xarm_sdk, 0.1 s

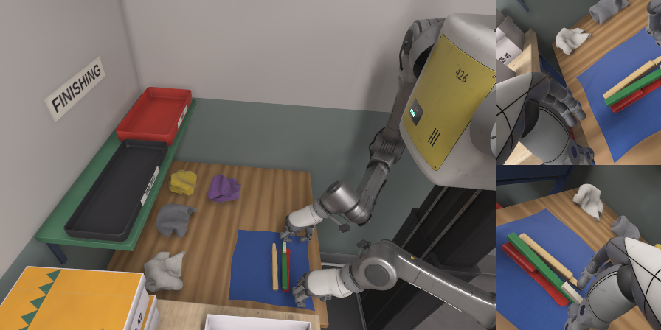R 344 16 69, 0 0 -100, 99 15 0, 13, tips 16 30 122, 18 71 124, 7 47 80, -11 43 71. L 310 211 102, 0 0 -100, -100 0 0, 40, tips 14 -23 134, 25 -79 136, 6 -79 136, -12 -79 131. Base. Camera 495 572 885, 3 -75 -66, -100 -8 4
right.set_servo_cartesian([343.7, 16.3, 68.7, 179.9, 0.0, 98.7])
right.set_gripper_position(109)
right.move_thumb(16.2, 29.7, 122.3)
right.move_index(17.8, 71.5, 123.9)
right.move_middle(7.0, 46.8, 79.6)
right.move_ring(-10.6, 43.5, 71.0)
left.set_servo_cartesian([309.7, 211.0, 101.9, 179.8, -0.1, -90.2])
left.set_gripper_position(324)
left.move_thumb(14.0, -22.9, 134.1)
left.move_index(24.8, -78.5, 135.6)
left.move_middle(6.2, -78.7, 135.7)
left.move_ring(-11.7, -79.1, 131.5)
base.move(0.0, 0.0, 0.0)

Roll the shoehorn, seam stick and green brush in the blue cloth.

right.set_servo_cartesian([325.9, -13.8, 72.2, 180.0, 0.0, 101.7])
right.move_thumb(16.1, 30.1, 122.3)
right.move_index(17.8, 71.4, 123.8)
right.move_middle(6.9, 47.2, 79.1)
right.move_ring(-10.4, 43.4, 70.5)
left.set_servo_cartesian([309.6, 211.0, 102.0, 179.8, 0.0, -90.2])
left.set_gripper_position(325)
left.move_thumb(14.1, -22.7, 134.1)
